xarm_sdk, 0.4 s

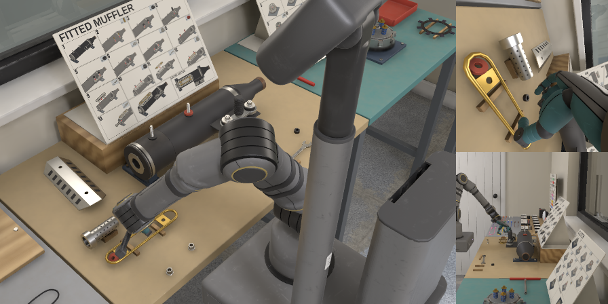R 400 167 867, 0 -43 -90, 100 -2 1, 30, tips 13 10 91, 13 70 92, 6 37 62. Base. Camera -328 648 1828, 51 -55 -66, -74 -68 0
arm.set_servo_cartesian([399.6, 166.8, 866.9, 179.4, 25.3, 88.7])
arm.set_gripper_position(321)
arm.move_thumb(13.1, 10.0, 90.8)
arm.move_index(12.7, 69.5, 91.6)
arm.move_middle(5.7, 36.5, 62.0)
base.move(0.0, 0.0, 0.0)

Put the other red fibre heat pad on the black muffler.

arm.set_servo_cartesian([392.3, 171.2, 862.0, 179.8, 28.6, 90.0])
arm.set_gripper_position(326)
arm.move_thumb(12.7, 9.9, 91.1)
arm.move_index(12.6, 69.9, 91.6)
arm.move_middle(5.7, 36.5, 62.1)
base.move(0.1, 0.1, 0.0)
